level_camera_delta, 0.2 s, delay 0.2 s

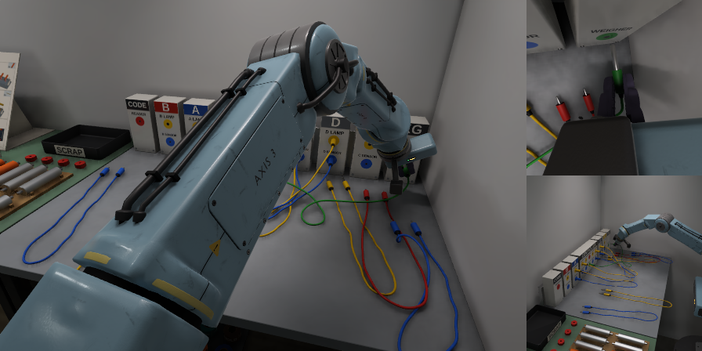R 337 353 695, 51 77 38, 86 -47 -21, 11. Base. Camera 1238, 1 47 88, 100 -1 0

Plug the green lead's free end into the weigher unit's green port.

R502514504500500500489 B500500500
